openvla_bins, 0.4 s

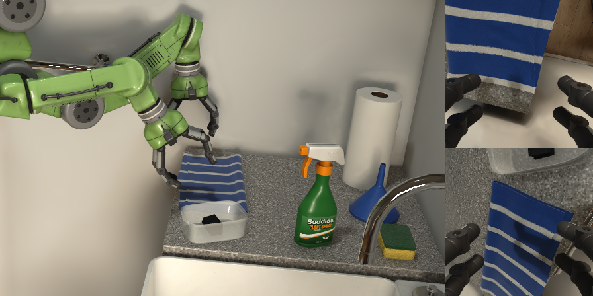R -67 43 1590, 48 74 46, -83 56 -4, 76, tips 19 -46 147, 18 46 147, -18 47 146, -18 -46 147. L -75 -45 1818, 6 91 41, -99 10 -9, 76, tips 18 46 146, 18 -46 147, -18 -46 146, -18 46 146. Camera 772, 9 -91 -40

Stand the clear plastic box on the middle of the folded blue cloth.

126 128 122 128 128 128 148 128 131 128 128 126 128 128 126 129 128 130 128 131 127 126 129 126 133 159 128 130 128 128 127 128 128 127 128 128 130 128
